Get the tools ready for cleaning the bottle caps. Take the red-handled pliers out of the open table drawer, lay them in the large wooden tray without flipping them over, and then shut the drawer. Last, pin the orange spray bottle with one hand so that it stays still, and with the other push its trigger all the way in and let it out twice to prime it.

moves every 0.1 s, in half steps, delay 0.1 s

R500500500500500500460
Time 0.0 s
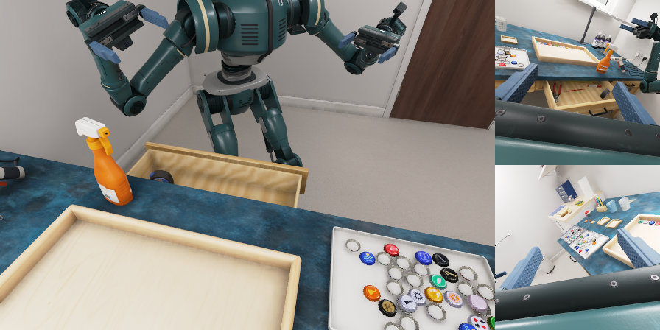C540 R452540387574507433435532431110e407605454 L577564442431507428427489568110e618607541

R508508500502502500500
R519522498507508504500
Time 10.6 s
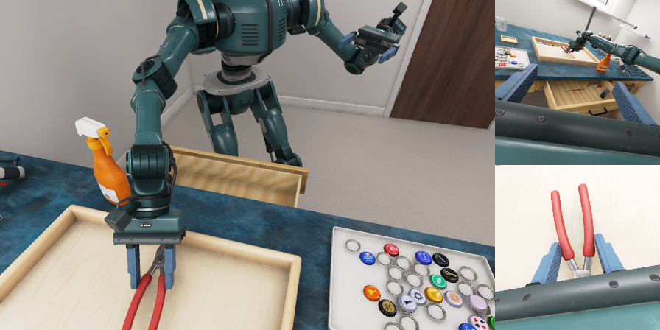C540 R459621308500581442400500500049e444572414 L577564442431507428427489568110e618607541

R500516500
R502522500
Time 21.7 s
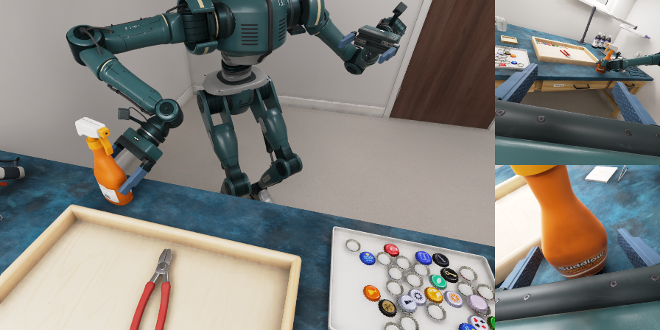C540 R418617370439547436428500569109e394560445 L577564442431507428427489568110e618607541

R490502490
R497502497
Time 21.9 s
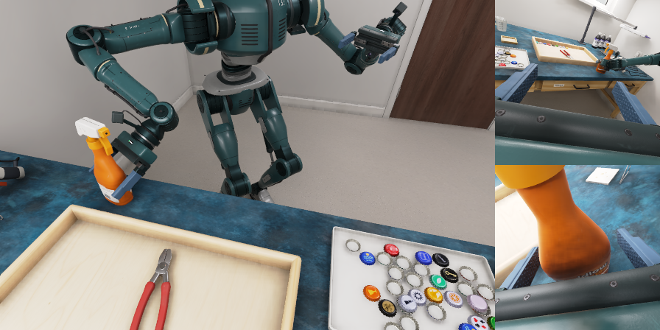C540 R415617368439547436428500569109e394560445 L577564442431507428427489568110e618607541

hold
hold
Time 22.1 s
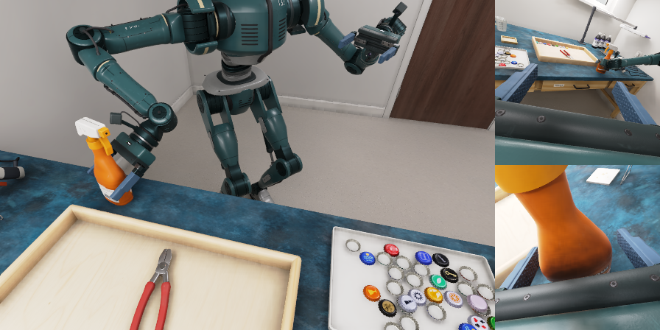C540 R415617367439547436428500569109e394560445 L577564442431507428427489568110e618607541

R500500500500500500460
R500500500500500500460
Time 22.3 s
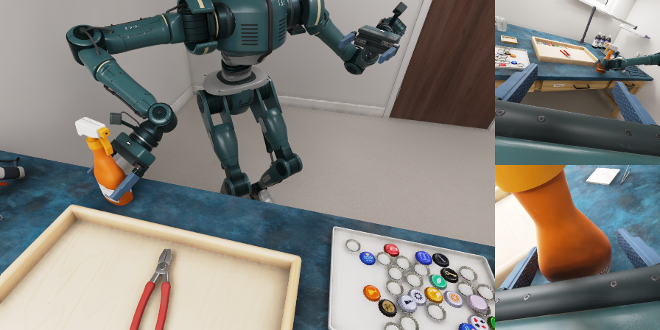C540 R415617367439547436428500569109e394560445 L577564442431507428427489568110e618607541

R500500500500500500460
R500500500500500500460
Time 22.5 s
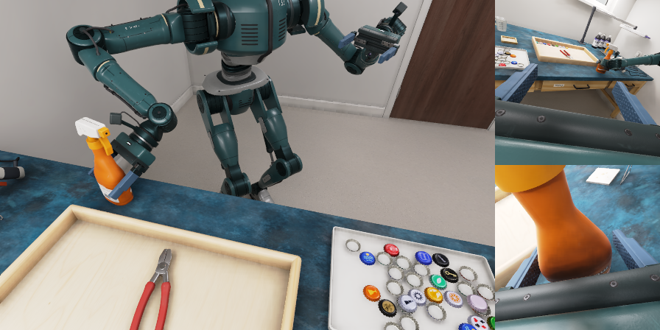C540 R415617367439547436428500569093e394560445 L577564442431507428427489568110e618607541

R500500500500500500460
R500500500500500500460
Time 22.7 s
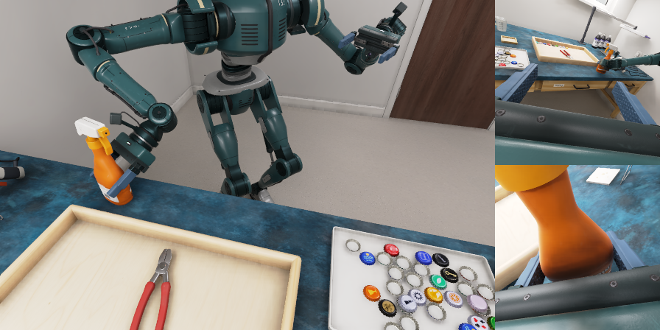C540 R415617367439547436428500569080e394560445 L577564442431507428427489568110e618607541

R500500500500500500490
R500500500500500500490
R500500500500500500490
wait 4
R511482498500498500500 L492504492500500498460
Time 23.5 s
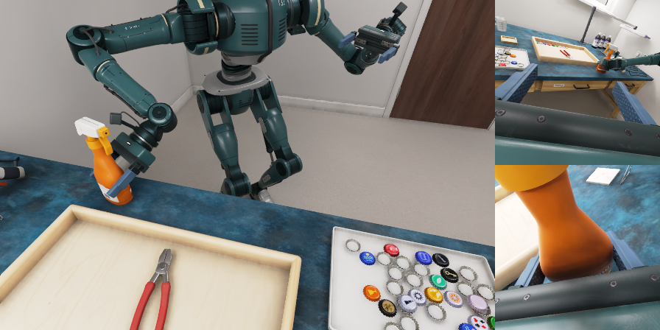C540 R415617367439547436428500569079e394560445 L577564442431507428427489568110e618607541

R526468496500494498500 L480508479503500497460
R550462487503480497500 L467514466503498495460
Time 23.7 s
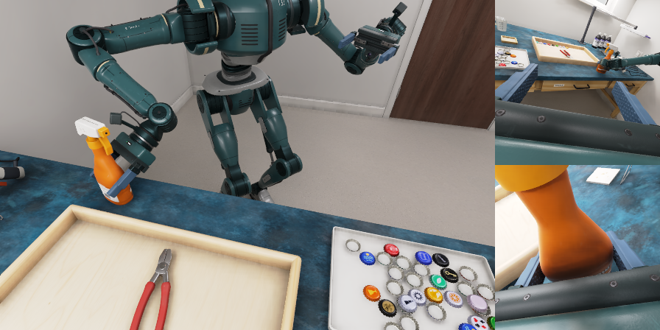C540 R415617367439547436427500569079e394560445 L577564442431507428427490568105e618607540

R574468482507466495500 L457520455504498493460
R595474479510454494500 L447524447506498493460
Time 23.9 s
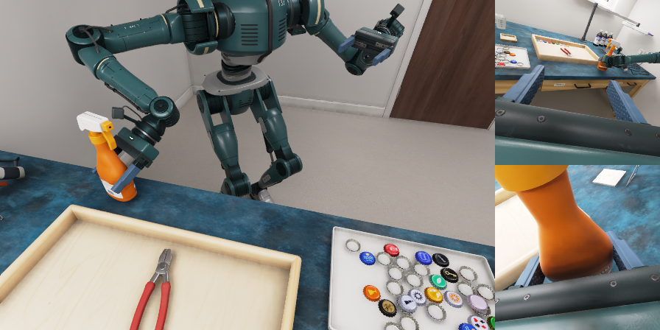C540 R420613366444549433423500564079e394560445 L574566438432510427427490567087e618607537

R606478477510448494500 L444526442506498491462
R612484476510444494500 L440528439506498491500
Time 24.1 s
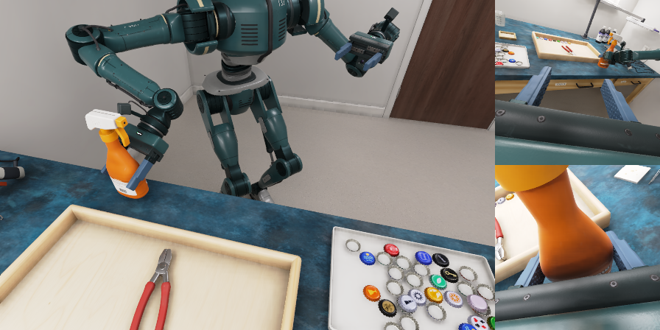C540 R429610364456552427414499551079e394560445 L568568433432513427426491567069e617607531

R612488478507442495500 L440528439506498491500
R614490479503440497500 L442528440506496491500
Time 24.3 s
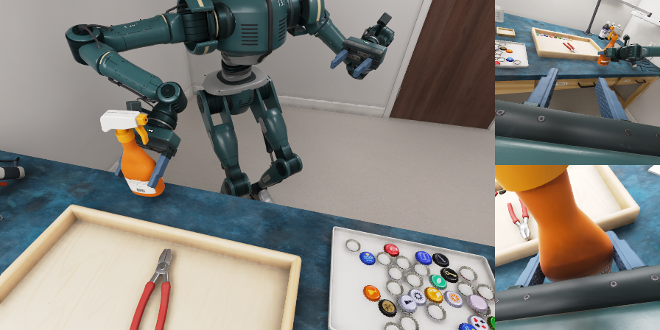C540 R444609362476557421404499529079e395559443 L560572424434517427426492566047e614606521

R614494479500442498500e515488479 L442526440507496489500e484498462
R614496479500442500500e521486472 L442526440507498489500e462498434
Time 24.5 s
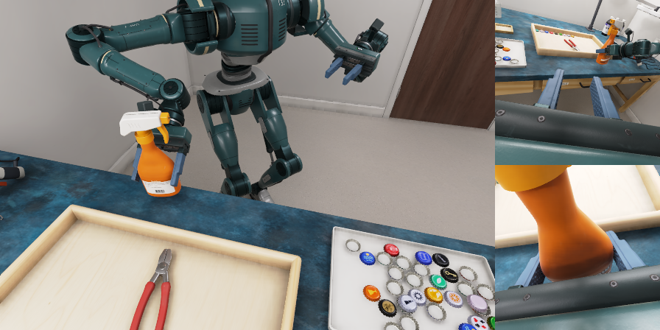C540 R456608360494557418400500508079e397558441 L554575418435521427424493565040e612605515

R615498481498442500500e523486470 L441528437507498489500
R613502483495442497500 L440530439508498492500
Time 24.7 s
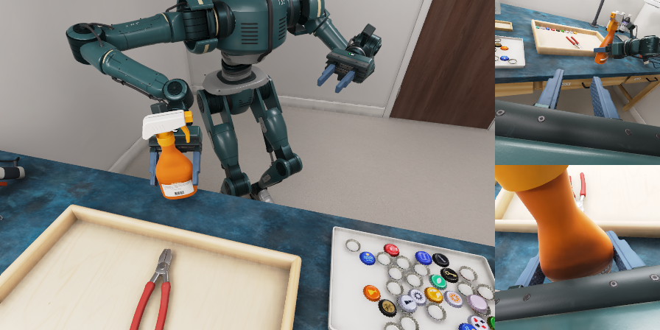C540 R464608358506557418400500492079e398557440 L550576413436524427424494565040e610605511

R612506485493442496500 L442524441506496491500
R612510485491442496500 L442526440506496491500
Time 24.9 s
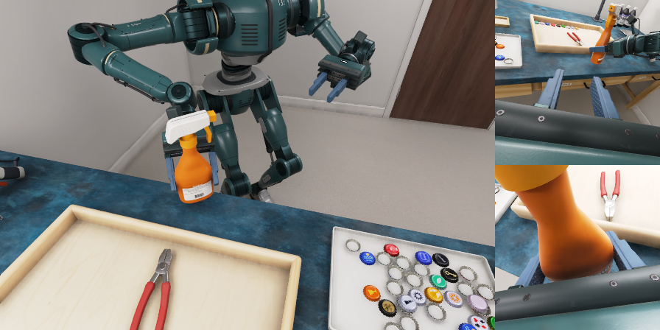C540 R476609356523556421404500472079e401556437 L544580407437528427423495564040e605605504

R606512485489444493500e535510463 L442526440506498491500
R593512488489452493500e534522469 L444526440506498491500e472490469
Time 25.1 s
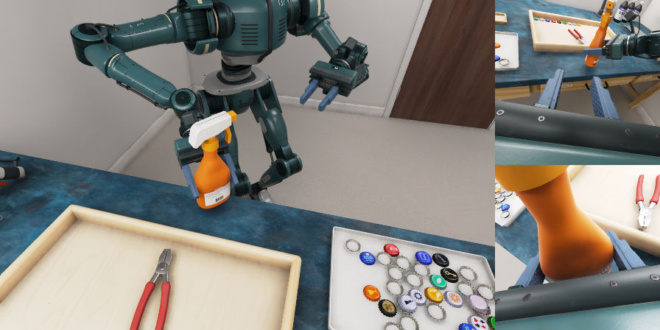C540 R488610355540553426412500453079e405556433 L538582400439532427423496563040e600603498

R576514493491462494500e531526472 L442526441506496491500e446480449
R550518495495478497500e525526481 L444526442507496489500
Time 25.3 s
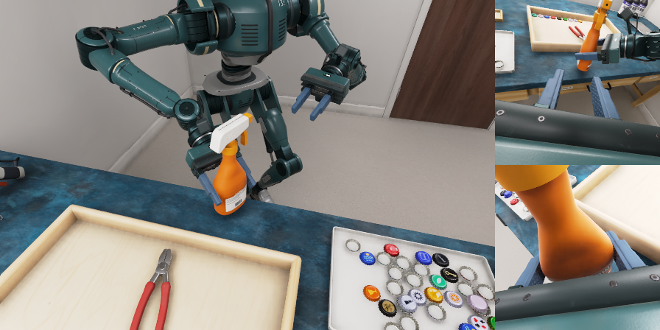C540 R498612354554550432422500438079e408558429 L532585394440535428422497563040e596601492

R530524496498490498500e520528486 L445524444506498491500
R513524499e512526492 L457520453504498493500
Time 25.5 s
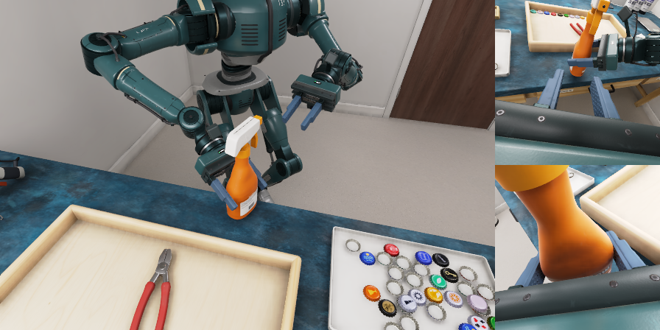C540 R505614353561547437428500430079e412562426 L524589386443540428421499562040e587598484

R504516499e504520499 L465514463503498495500
R500512500e502516500 L475510476
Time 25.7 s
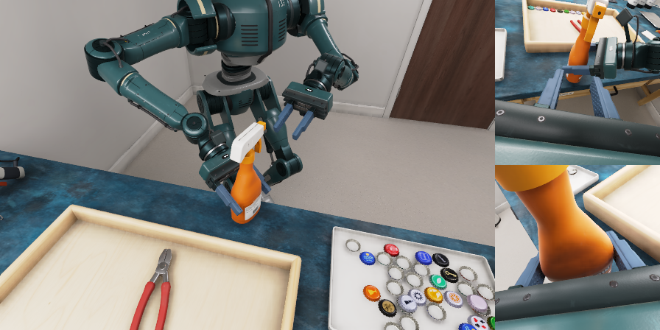C540 R506617353562547437429500430079e413565426 L520591381444542428421499561040e582596481

R500514502e502514500 L483508484502500498500
L494506490
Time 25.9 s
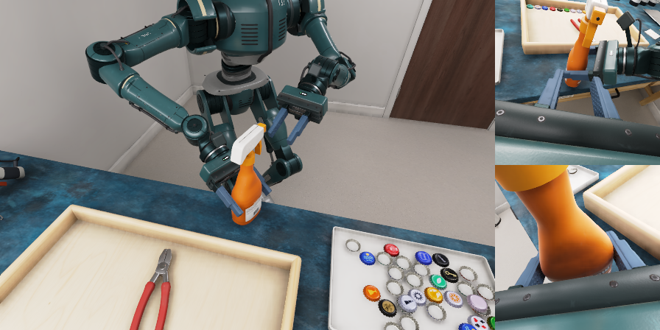C540 R506617353562546437429501430079e413565426 L518591379445543429421500561040e581595480

hold
R500516502
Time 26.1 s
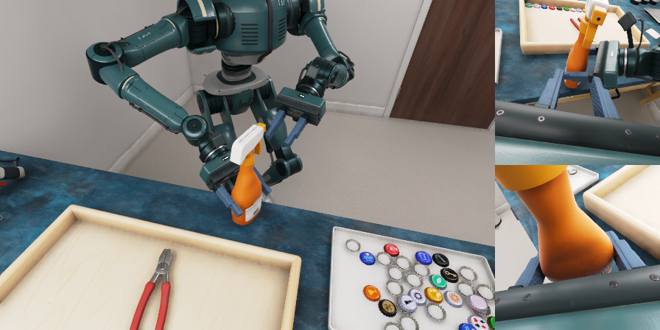C540 R506617353563546437429501430079e412566427 L517592378445544429421500561040e580594479

hold
L498500498500498500460
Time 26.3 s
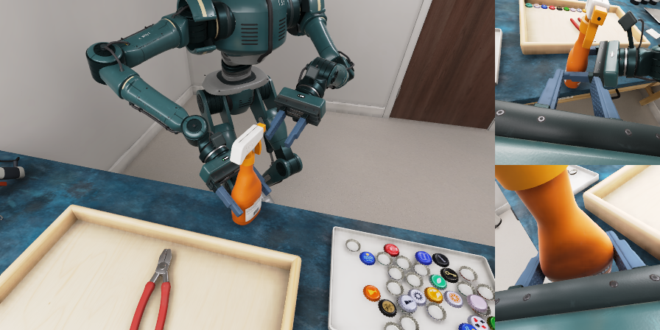C540 R506617353563546437429501430079e412566427 L517592378445544429421500561040e580594479

L492500492
L483500486500498500500
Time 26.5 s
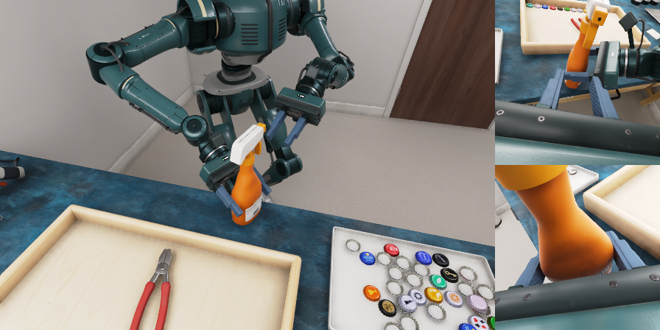C540 R506617353563546437429501430079e412566427 L517592378445544428420500560033e580594479

L477498476
Re502514500 L472498471500496498500
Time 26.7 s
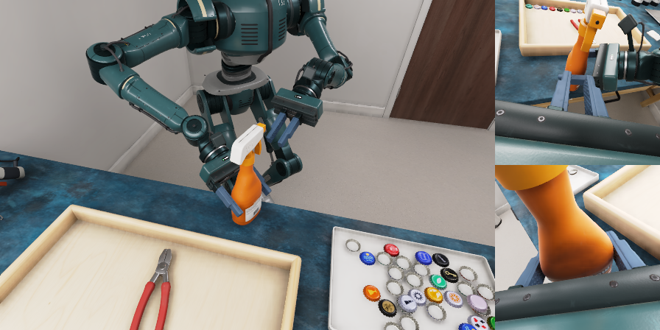C540 R506617353563546437429501430079e412566427 L515592376446544428420500560015e578593479

L471498473500496498500
L473498475500496500500
